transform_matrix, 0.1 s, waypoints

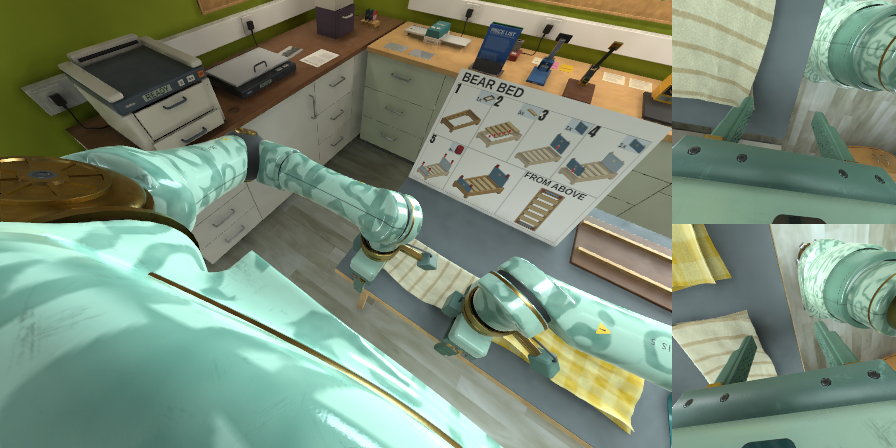R 299 -81 51, -1 0 -100, -100 1 1, 75. L 303 106 51, -1 2 -100, -100 1 1, 75. Base. Head 37 56. Camera 97 43 545, 44 34 -83, 60 -80 0
right matrix: -0.011 -1.000 -0.007 0.299 -1.000 0.011 -0.001 -0.081 0.002 0.007 -1.000 0.051; gripper: 0.075
left matrix: -0.007 -1.000 -0.010 0.303 -1.000 0.007 0.015 0.106 -0.015 0.010 -1.000 0.051; gripper: 0.075
base: 0.000 0.000 0.000
head: 0.649 0.981

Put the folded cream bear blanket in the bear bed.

right matrix: -0.014 -1.000 -0.001 0.321 -1.000 0.014 -0.002 -0.079 0.002 0.001 -1.000 0.068
left matrix: -0.002 -1.000 -0.003 0.326 -1.000 0.001 0.011 0.102 -0.011 0.003 -1.000 0.068
head: 0.646 0.982
